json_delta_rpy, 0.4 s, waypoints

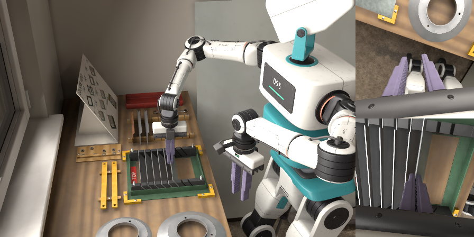R 441 -247 64, 1 4 -100, -98 21 0, 1. L 341 180 218, -1 0 -100, 30 -95 0, 31. Base. Camera 837 1142 1135, -25 -82 -52, -95 30 -1

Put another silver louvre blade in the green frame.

{"right": {"position": {"x": -4.2, "y": 3.5, "z": -7.6}, "rotation": {"roll": -2.1, "pitch": 0.4, "yaw": 1.2}, "grip": 0.00}, "left": {"position": {"x": -0.3, "y": 0.7, "z": 0.4}, "rotation": {"roll": -0.1, "pitch": -0.2, "yaw": 0.0}}, "base": {"forward": -0.1, "left": 0.0, "turn_left": 0.0}}
